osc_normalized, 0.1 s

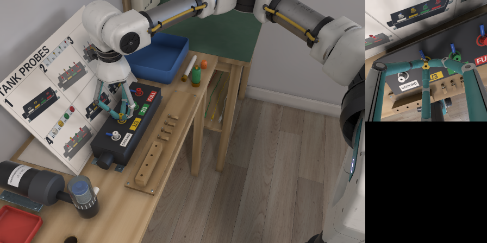R 633 -94 85, 0 0 -100, -70 -72 0, 9, tips 0 -12 199, 10 5 199, -8 5 199. Base. Camera 204 397 741, 29 -61 -73, -90 -44 1

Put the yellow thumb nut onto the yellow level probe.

[0.003, 0.007, -0.007, 0.000, 0.000, -0.125, 1.00, 0.000, 0.000, 0.000, 0.000, 0.000, 0.000, 0.000, 0.000, 0.000, 0.000, 0.000, 0.000]
